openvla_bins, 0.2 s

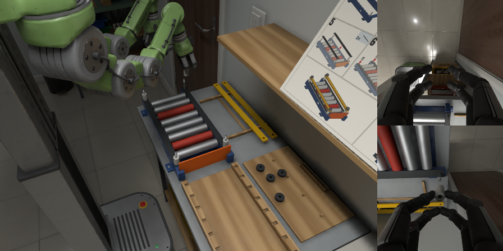R 3 -255 1218, 25 64 72, -38 -62 69, 14, tips 18 -15 146, 18 15 146, -18 5 143, -18 -7 143. L -163 -389 1381, 4 73 68, 92 -29 25, 31, tips 18 23 147, 18 -23 147, -18 -23 147, -18 23 147. Base. Camera 799, -5 -73 -68

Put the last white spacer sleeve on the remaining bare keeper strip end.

127 129 128 128 128 128 0 128 128 128 128 128 128 128 128 128 128 128 128 128 128 128 128 128 128 62 128 128 128 128 128 128 128 128 128 128 128 128 128 128 128
